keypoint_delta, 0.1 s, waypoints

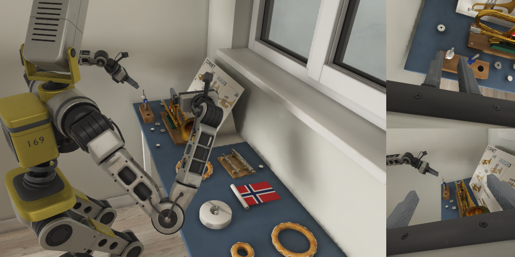R 0 415 933, -26 7 96, 97 -2 26, 110. L -271 610 1417, 66 71 25, 35 0 -94, 24. Base. Camera 763, 1 52 86, 100 -2 0

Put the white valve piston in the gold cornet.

R500500501498500498498500499 L504504501500500500501500500 B500500500
